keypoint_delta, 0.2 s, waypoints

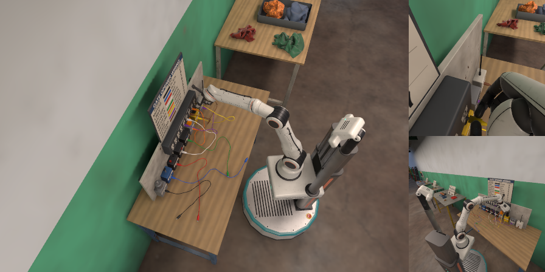R -130 1571 1154, -52 85 -10, 33 31 89, 0, tips 24 51 155, 26 79 156, 9 64 89, -14 61 79, -31 59 72. Base. Camera 1819, -5 87 50, 100 5 0

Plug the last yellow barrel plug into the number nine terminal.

R498500500500500501500500501t503513495i503488493m500500501r499500500l501499501 B500500500
